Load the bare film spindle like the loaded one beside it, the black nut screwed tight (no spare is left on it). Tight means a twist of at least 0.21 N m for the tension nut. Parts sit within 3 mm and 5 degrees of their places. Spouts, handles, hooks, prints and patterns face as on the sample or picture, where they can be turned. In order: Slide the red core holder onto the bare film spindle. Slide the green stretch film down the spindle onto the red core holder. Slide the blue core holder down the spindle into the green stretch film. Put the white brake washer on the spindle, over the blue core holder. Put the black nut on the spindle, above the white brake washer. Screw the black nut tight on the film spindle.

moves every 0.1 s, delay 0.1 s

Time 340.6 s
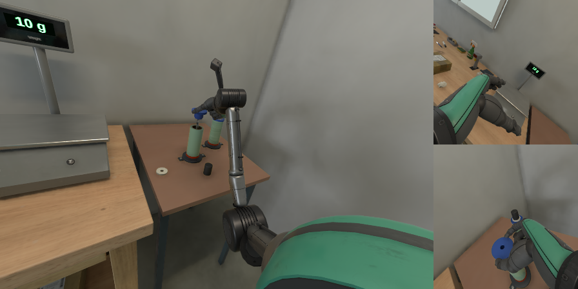C526 R494545402434557548559500581035t514511624i515577625m506545563r490543556l478542551e535588314 L415508272515536592598504482096t515512623i521394624m504394625r487393622l472396602e392549175 E452517

R500505500
R500505500
R501505500t504530495
hold
R501501500
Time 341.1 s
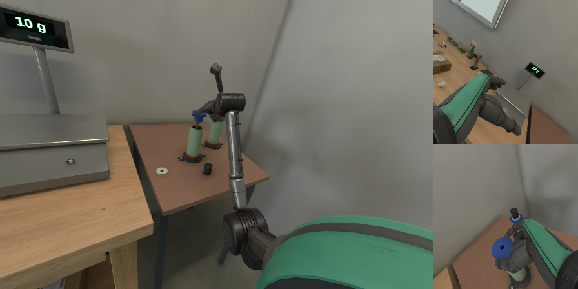C526 R495548403434557548559500581035t514511624i515577625m506545563r490543556l478542551e535590313 L415507272515536592598504482096t515512623i521394624m504394625r487393622l472396602e392549175 E452517

hold
hold
hold
R500507500
R500515500
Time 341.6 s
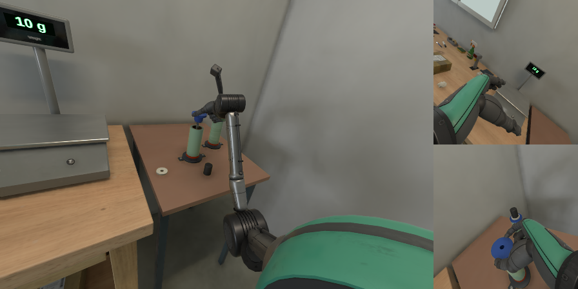C526 R495549403434557548559500581035t516511624i515577625m506545563r490543556l478542551e535590313 L415507272515536592598504482096t515512623i521394624m504394625r487393622l472396602e392549175 E452517

R500516500
R500514499
R500512499
R500511500
R500510500
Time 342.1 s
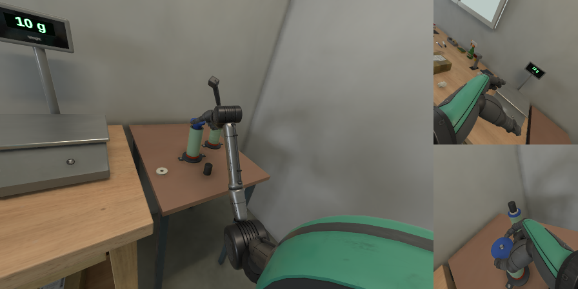C526 R495557403434557548559500581035t516511625i515577625m506545563r490543556l478542551e536594309 L415507272515536592598504482096t515512623i521394624m504394625r487393622l472396602e392549175 E452517

R500510500
R500512500t500530494
R500514501
R499515501t497530494
R499513501
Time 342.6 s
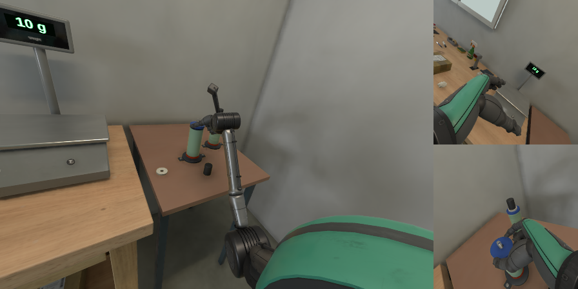C526 R495561403434557549559499581035t519511624i516577625m506545563r490543556l478542551e537597306 L415508272515536592598504482096t515512623i521394624m504394625r487393622l472396602e392549176 E452517

R499510501
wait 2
R499507501
R499506501t497523497i501477495
R499503501t499508499i500492499
R499500501t500499500i500501500
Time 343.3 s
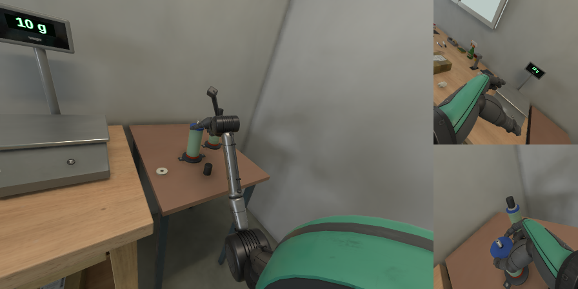C526 R495563403434556549559499581035t518511624i516577625m506545563r490543556l478542551e538598305 L415508272515536592598504482096t515512623i521394624m504394625r487393622l472396602e392549176 E452517

Rt500499500i500501500
R500500500t500498500i500502500
Rt500498500i500502500
R500499500t500496500i500506500m500500502r500499501l500499501
Rt498493500i499511500m500499505r500499502l500500503
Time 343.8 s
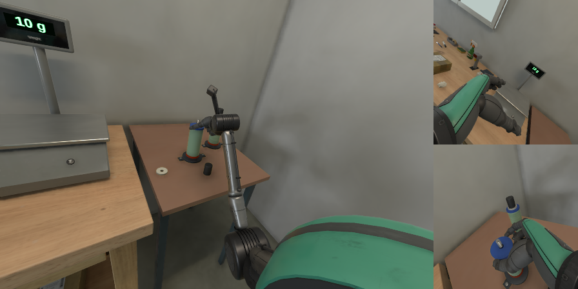C526 R495562403434557548559500581041t518507624i516581625m506545563r490543556l478542551e537597305 L415507272515536592598504482096t515512623i521394624m504394625r487393622l472396602e392549175 E452517

R501499500t498495500i499509500m500500506r500498506l500499504
R504496497t498498500m500500506r500499504l501498506
R509492494m500500506r500499507
R513489490t499501500m500499505r500499505l501500502e508499501
R515487489l501500502
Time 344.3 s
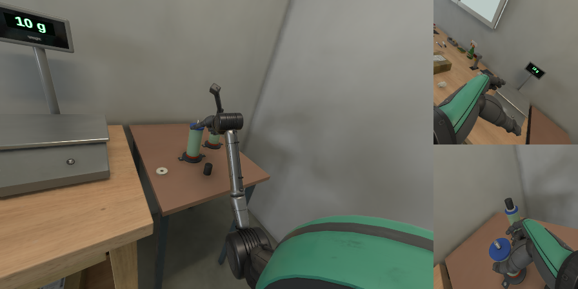C526 R497560401434557548559500581050t516502624i515590625m506544572r490541563l478540558e538597305 L415507272515536592598504482096t515512623i521394624m504394625r487393622l472396602e392549175 E452517

R513489491
R509492494r500500501
R505496497l500499501
hold
hold
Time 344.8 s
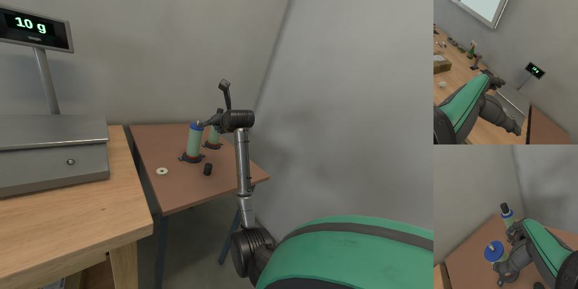C526 R502556397434557548559500581049t515502624i515590625m506543574r490540566l478539560e541597306 L415508272515536592598504482096t515512623i521394624m504394625r487393622l472396602e392549175 E452517

hold
Rt500499500i500503500
Rt500494500i500508500
Rt500489500i500512499
Rt500487499i500512498
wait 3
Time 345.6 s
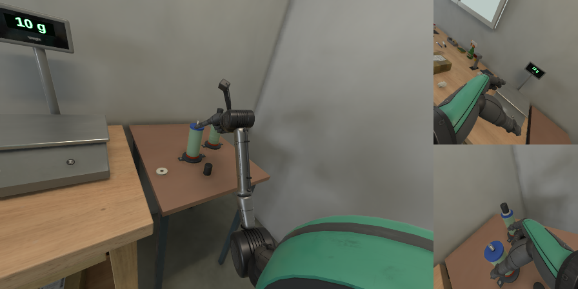C526 R502556397434557548559500581071t515489623i515605624m506543574r490540566l478539560e541597306 L415508272515536592598504482096t515512623i521394624m504394625r487393622l472396602e392549175 E452517

hold
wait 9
R505495496t500509502i500490502
R509492492500499499500t500514502i500485502
R509493489499498497500t500515499i500484497
R507497487498497495500t500511496i500488492
